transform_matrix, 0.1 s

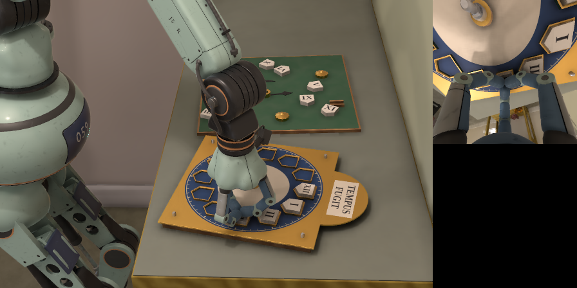R 459 -297 21, 0 0 -100, 60 -80 0, 2, tips 0 -9 127, 8 4 127, -8 4 127. Base. Camera 597 -1147 781, -16 80 -57, 99 16 -5
matrix: 0.803 0.596 -0.001 0.459 0.596 -0.803 0.000 -0.297 -0.001 -0.001 -1.000 0.021; gripper: 0.002; thumb: 0.000 -0.009 0.127; index: 0.008 0.004 0.127; middle: -0.008 0.004 0.127
base: 0.000 0.000 0.000

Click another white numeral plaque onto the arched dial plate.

matrix: 0.803 0.596 -0.009 0.459 0.596 -0.803 0.005 -0.297 -0.004 -0.009 -1.000 0.024; gripper: 0.011; thumb: 0.000 -0.014 0.132; index: 0.013 0.007 0.132; middle: -0.013 0.007 0.132
